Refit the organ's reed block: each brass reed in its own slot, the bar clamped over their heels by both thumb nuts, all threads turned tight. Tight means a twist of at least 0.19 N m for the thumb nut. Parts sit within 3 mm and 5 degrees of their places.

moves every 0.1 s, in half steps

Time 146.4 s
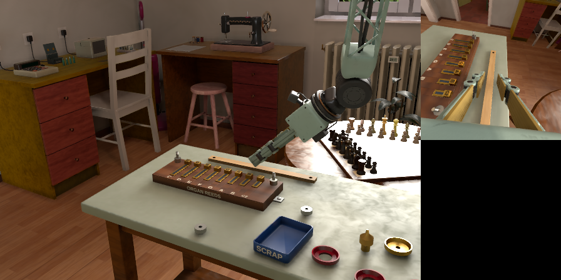C522 R534630535437569537551500586040e584463458

hold
hold
R500510500
R500520500
R500524500
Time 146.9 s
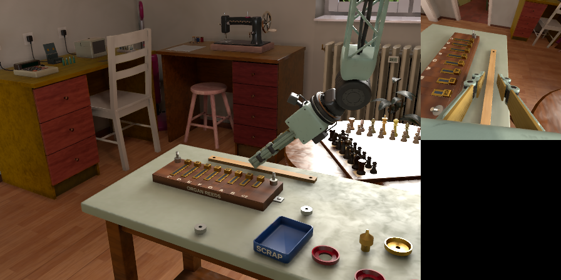C522 R534632535438569537551500586040e584464459

R500520500
R502512500
R500508500500500500474
hold
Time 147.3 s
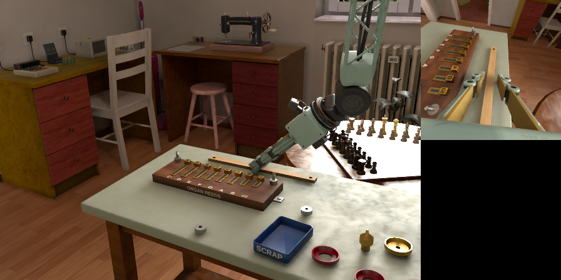C522 R534634536437569537551500586040e584467460

hold
hold
hold
hold
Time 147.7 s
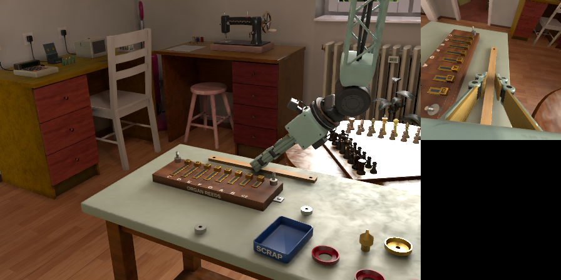C522 R534635535437569537551500586022e584467460

R500498500
R500484500
R494464495
R473438485
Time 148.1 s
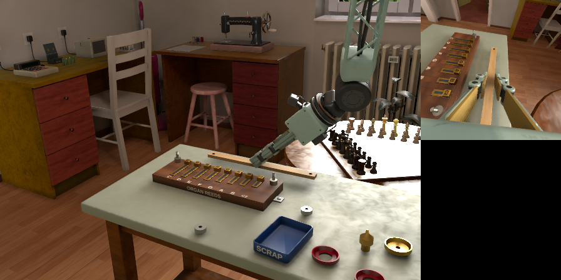C522 R533630535437568537551500586022e584464459

R448424473
R419432458498502498500
R402450451
R402472451
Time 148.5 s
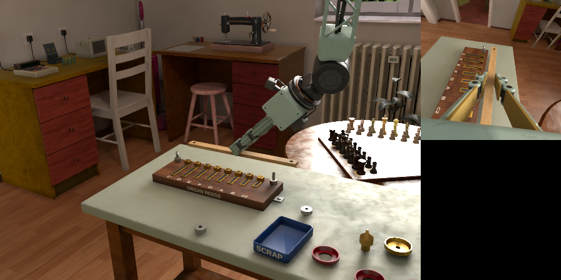C522 R518618527439569538553500585022e572450451

R416486458
R446506473
R475520488
R494516497
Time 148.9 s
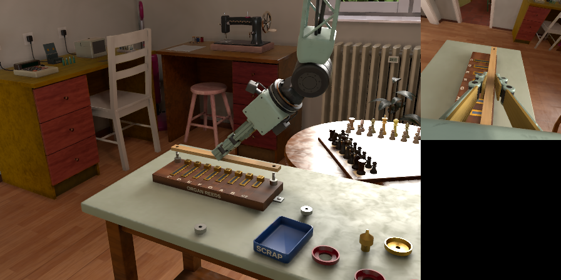C522 R506619521439569538552500585022e562448449

hold
hold
hold
hold
R500502500
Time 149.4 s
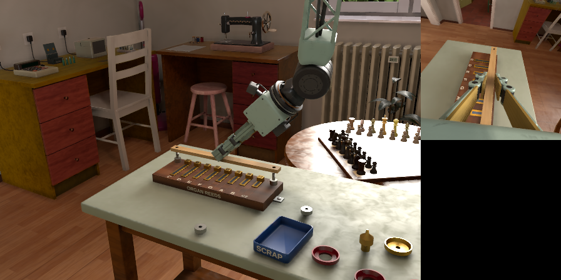C522 R506619521438569537552500585022e562449450

R500506500500500502500
R500508500
R500510500
R500512500
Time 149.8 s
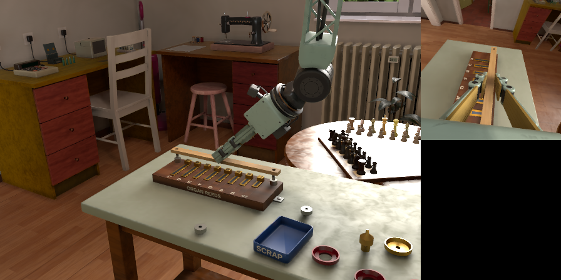C522 R506620521438569537552501585022e563451451

R500516500
R500518500
R500520500
R500518500
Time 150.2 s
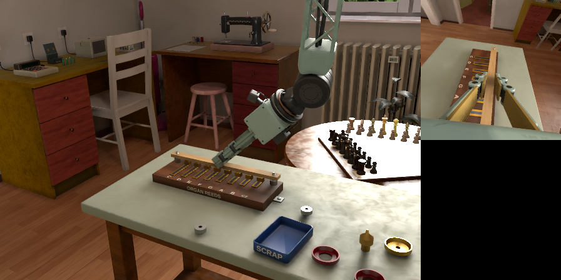C522 R506624521438569537552501586022e563454452

R500512498500502500500
hold
hold
hold
R500502500498500500510
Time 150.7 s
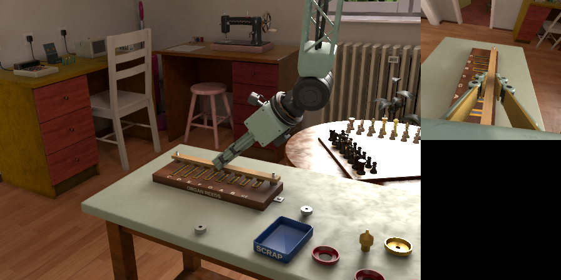C522 R506625521438568538553501585022e562455453

R500502500498500500508
hold
hold
hold
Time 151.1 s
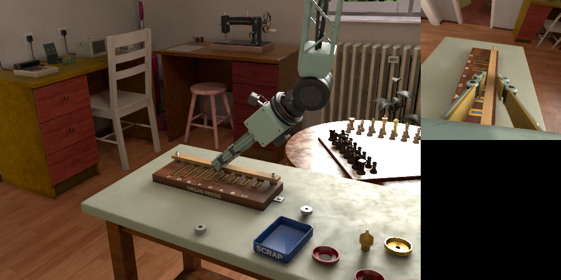C522 R506626521438569537552501585031e562455453

hold
R498488498502500498500
R499466492
R491454465503500490511
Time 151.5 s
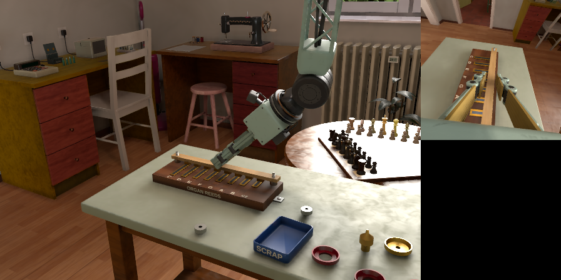C522 R506622520438569538552500585031e562452451

R483460428504502476500
R475476403503500464500
R475490403502500458500
R478500412498498458500
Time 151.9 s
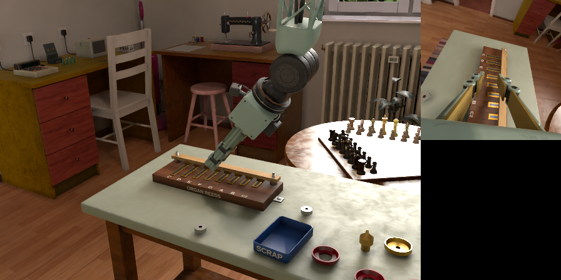C522 R502617506451577541552489585042e549437438

R477502418494496461500
R481500428491496465500
R482502434491496467500
R480502432487492469500
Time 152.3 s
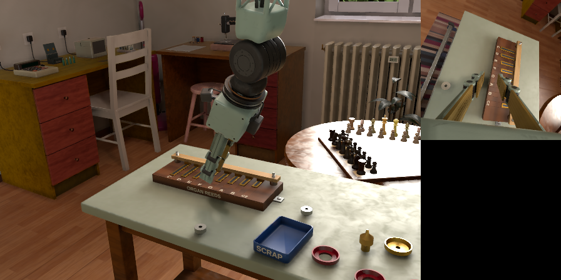C522 R498617489473589537545478586042e533429426

R481504428483488470500
R482502430479484470500
R483504428477482472500
R481512426474482476500
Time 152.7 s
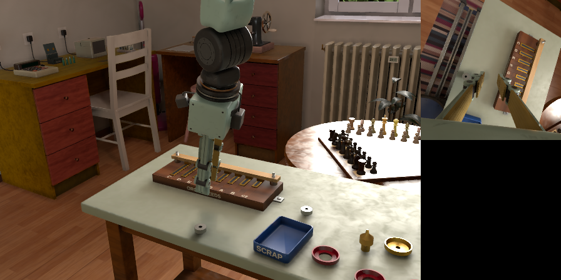C522 R495617475488597523531481593042e524425418

R479520418474484478500
R479534426473488483500
R483554440475494490500
R490562461478500494500
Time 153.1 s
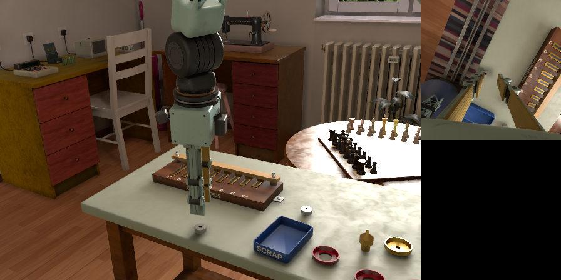C522 R491624460499600506522494597042e514430418

R496548482486500497500
R500524496
hold
hold
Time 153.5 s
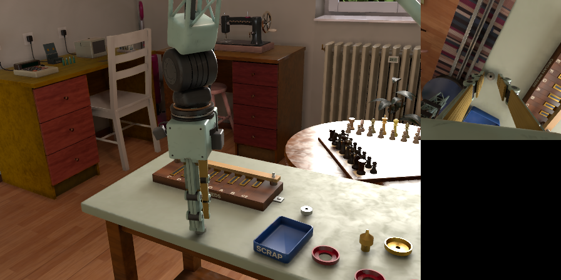C522 R490630458501600500522500598042e512436422

R500500498
hold
hold
hold
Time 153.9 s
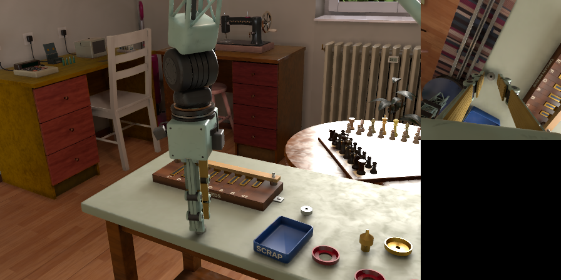C522 R490630457500600500522500598042e512435422

R500510500
R500520500
R500524500500502500500
R500520500
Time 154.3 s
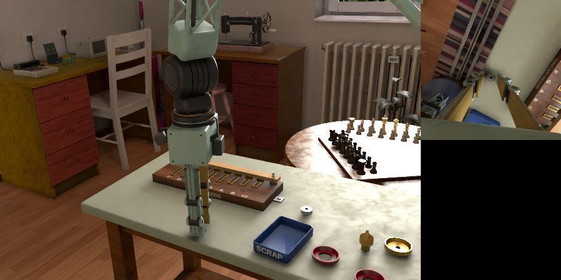C522 R490634457500600500523500597042e511438423

R500514500
R500508500500500500475
hold
R500500500
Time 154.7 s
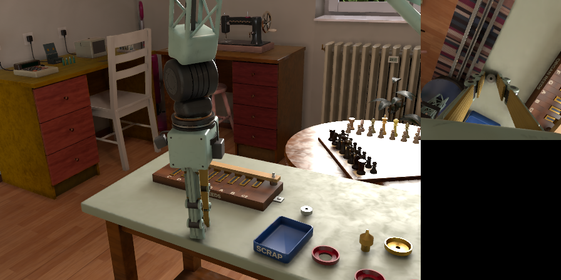C522 R490635457500600500523500597038e510440424

hold
hold
hold
R500498500
R500484500500496500500
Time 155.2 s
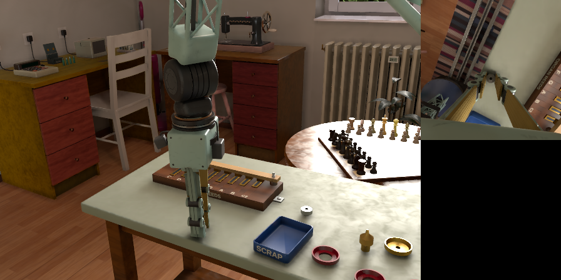C522 R490635457500600500523500597026e510439424

R504466504500490500500
R522444520500470500500
R541434538500450500500
R556446551498438502500
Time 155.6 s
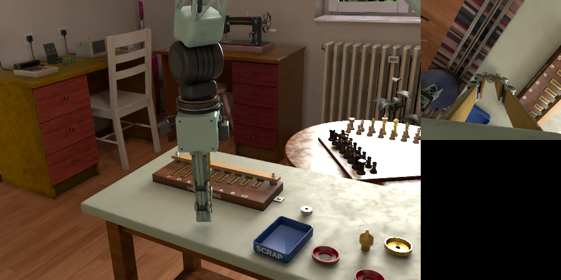C522 R494625461500600501502499600026e517432421

R561466556498436500500
R563484560500432498500
R561488558502430498500
R559490556502428498500
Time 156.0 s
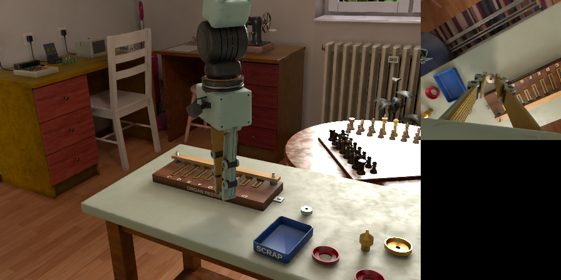C522 R505620471499600499460501592026e529430425

R559490554502428498500
R559490554502430498500
R561492556502430498500
R563490560502428498500
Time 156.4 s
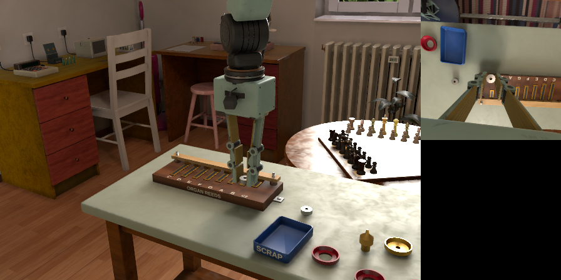C522 R520618484500600499416500554026e539431430

R568488565502428500500
R570492565502434500500
R569500563502446498500
R554510551502462498500
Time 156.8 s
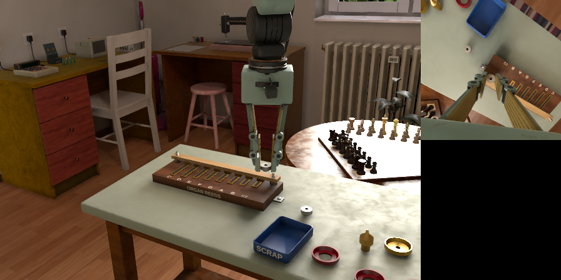C522 R532616496499600499401499514026e549433435

R532520527502480498500
R511520511
R502512502
R500502498502500498500
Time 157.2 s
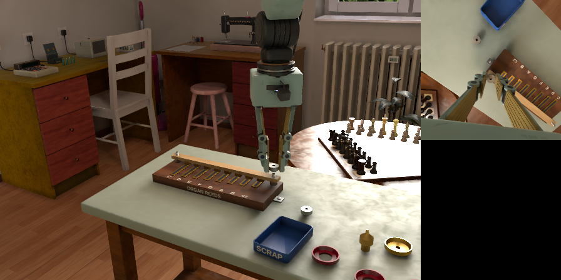C522 R538620502500600500400500501026e552437439

R498500498
hold
hold
hold
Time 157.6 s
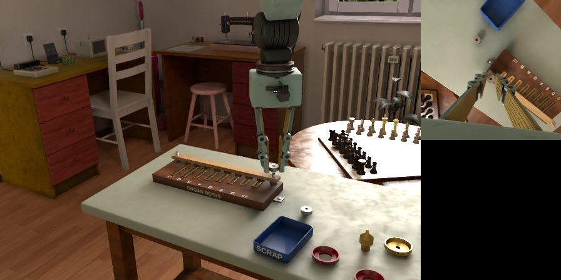C522 R538620501500600500400500501026e551436438

R502504500
R502508498
R500510498
R498510500
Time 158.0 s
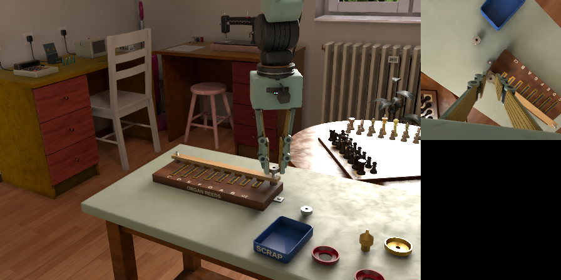C522 R538621501500600500400500501026e551437439

R500508500
R500508500
hold
R500502500500504500500
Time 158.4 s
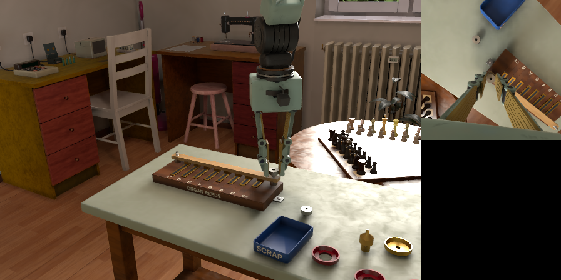C522 R538622501500600500400500501026e551438440

R500502500500534500500
R500502500500566500500
R500502500500582500500
R500502500500586500500
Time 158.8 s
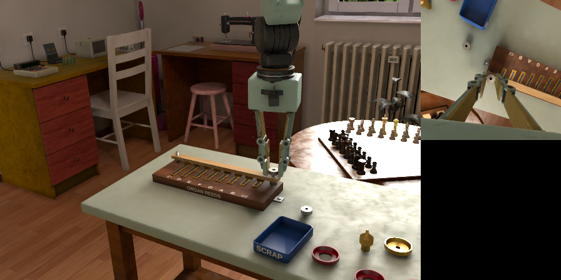C522 R538622501500600500408500539026e551438440

R500502500500586500500
R500502500500584500500
R500502500500584500500
R500502500500584500500
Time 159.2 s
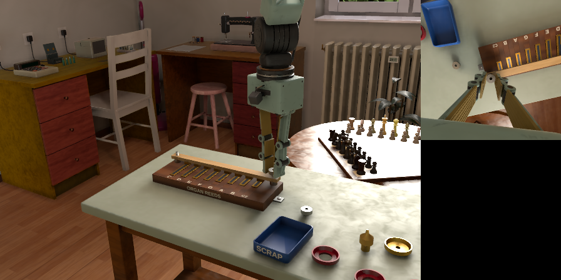C522 R538622501500600500448500585026e551438440

R500502500500584500500
R500502500500584500500
R500502500500586500500
R500502500500586500500
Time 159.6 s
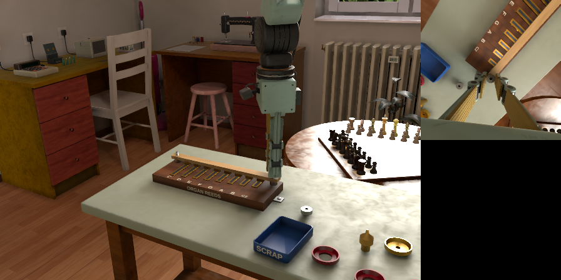C522 R538622501500600500507500600026e551438440

R500502500500584500500
R500502500500584500500
R500502500500584500500
R500502500500584500500
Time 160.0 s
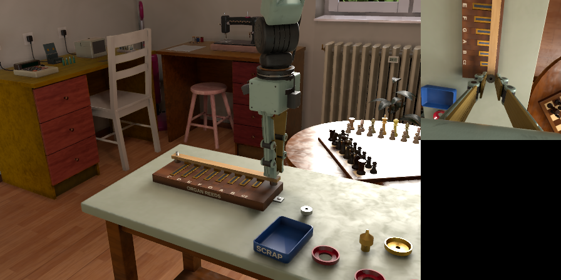C522 R538622501500600500558500582026e551438440

R500502500500584500500
R500502500500584500500
R500502500500586500500
R500502500500584500500
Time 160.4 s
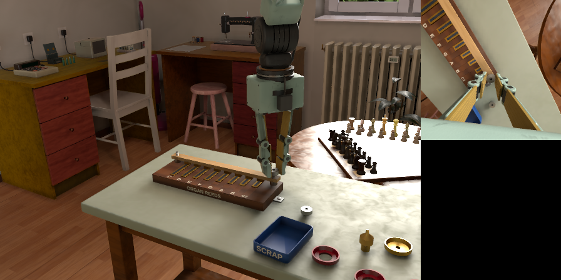C522 R538622501500600500597500526026e551438440

R500502500500584500500
R500502500500584500500
R500502500500586500500
R500502500500584500500
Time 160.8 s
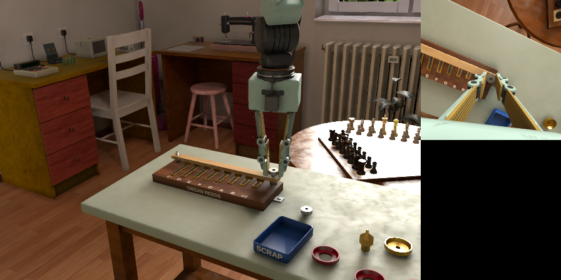C522 R538622501500600500593500464026e551438440

R500502500500584500500
R500502500500584500500
R500502500500584500500
R500502500500584500500
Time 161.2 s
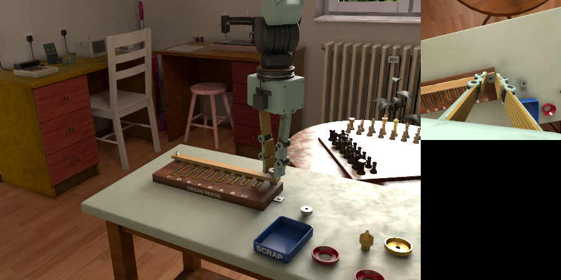C522 R538622501500600500556500417026e551438440

R500502500500584500500
R500502500500584500500
R500502500500584500500
R500502500500584500500
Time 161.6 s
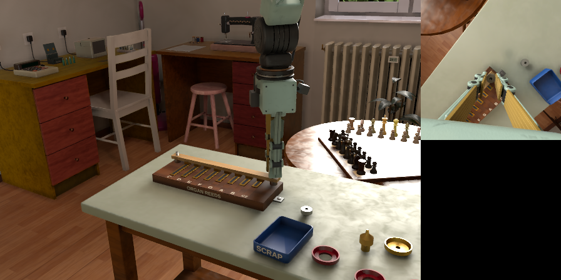C522 R538622501500600500497500400026e551438440

R500502500500586500500
R500502500500584500500
R500502500500584500500
R500502500500584500500
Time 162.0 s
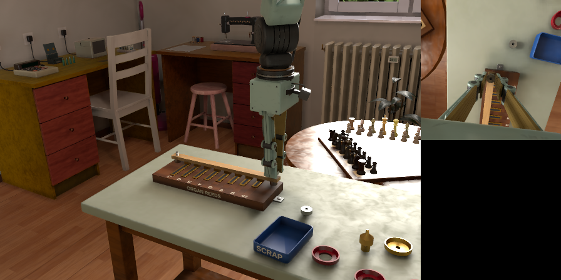C522 R538623501500600500440500420026e551438440

R500502500500584500500
R500502500500574500500
R500502500500544500500
hold
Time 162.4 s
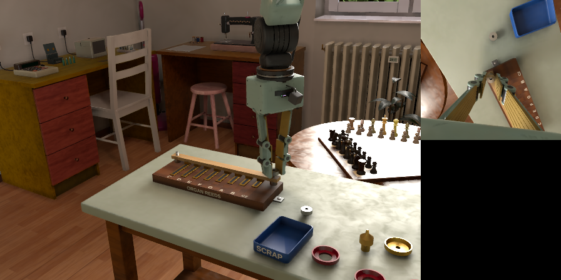C522 R538623501500600500409500459026e551438440

hold
R500502500500498500510
R500502500500498500507
hold
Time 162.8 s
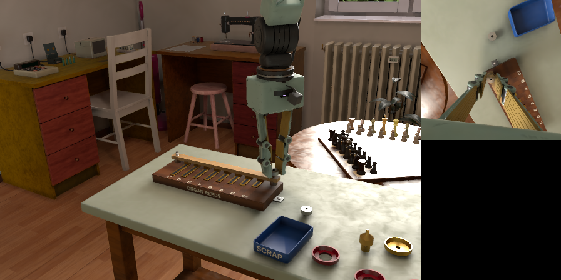C522 R538623501500600500408500460029e551438440

hold
hold
R500500500500476500500
R500500500500444500500
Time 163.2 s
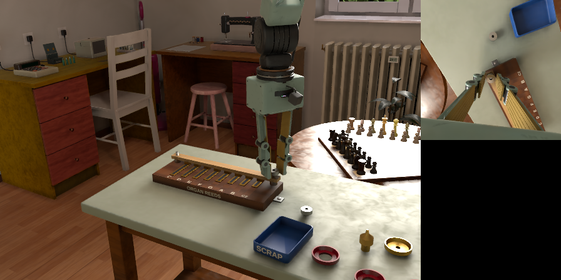C522 R538623501500600500409500458033e551439440

R500500500500422500500
R500500500500416500500
R500500500500416500500
R500500500500416500500
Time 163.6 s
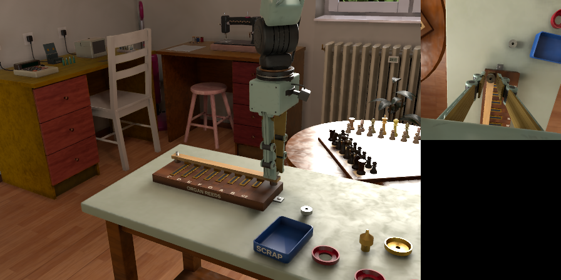C522 R538623501500600500445500416033e551438440

R500500500500418500500
R500500500500418500500
R500500500500418500500
R500500500500418500500
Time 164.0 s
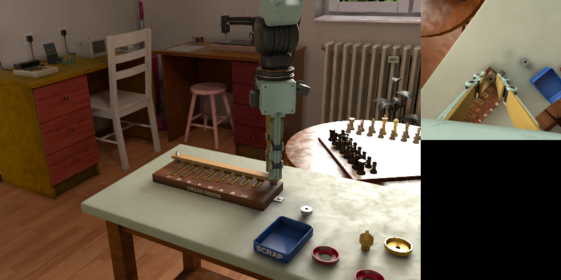C522 R538623501500600500510500400033e551438440

R500500500500416500500
R500500500498416500500
R500498500498418500500
R500500500500418500500
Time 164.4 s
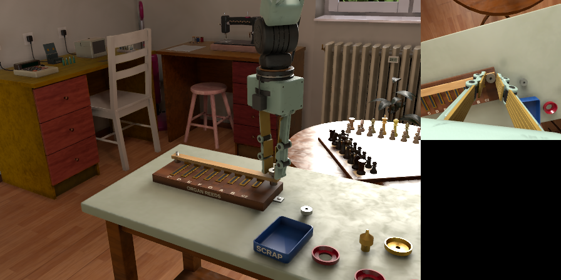C522 R538623501500600500559500420033e551439440

R500500500500418502500
R500500500500418500500
R500500500500418500500
R500500500500416500500
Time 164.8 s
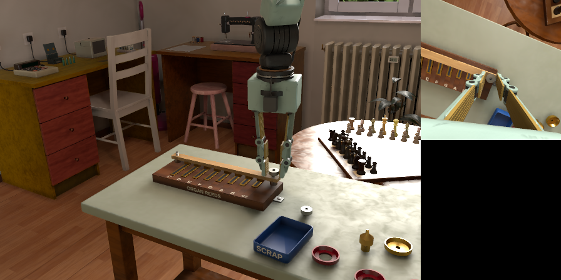C522 R538623501500600500595500467033e551438440

R502500500500416500500
R500500500500418500500
R500498500500418500500
R500500500500418500500
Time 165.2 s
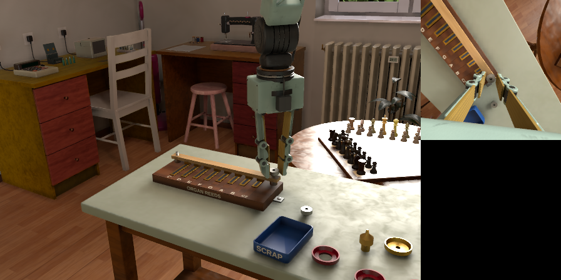C522 R538623501500600500594500535033e551438440

R500500500500418500500
R500500500500416500500
R500500500500416500500
R500500500500418500500
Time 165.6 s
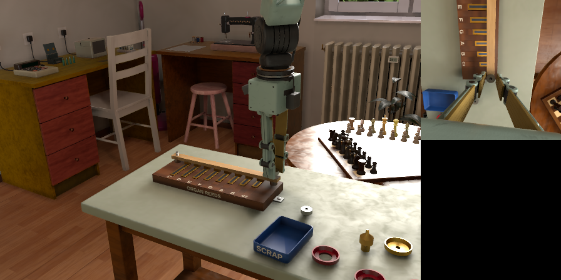C522 R538623501500600500557500582033e551438440

R500500500500418500500
R500500500500418500500
R500500500500418500500
R500500500500418500500
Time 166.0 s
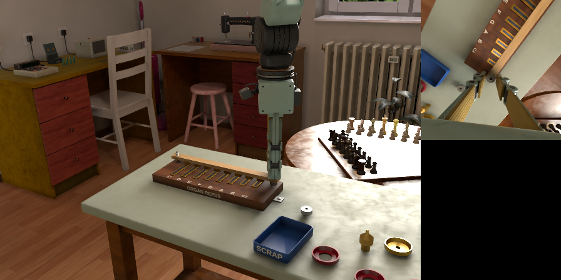C522 R538623501500600500500500600033e551438440

R500500500500416500500
R500500500500416500500
R500500500500418500500
R500500500500426500483
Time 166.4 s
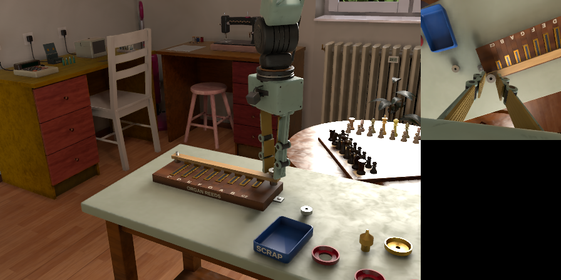C522 R538623501500600500443500582033e551438440

R500500500500454500500
hold
hold
hold
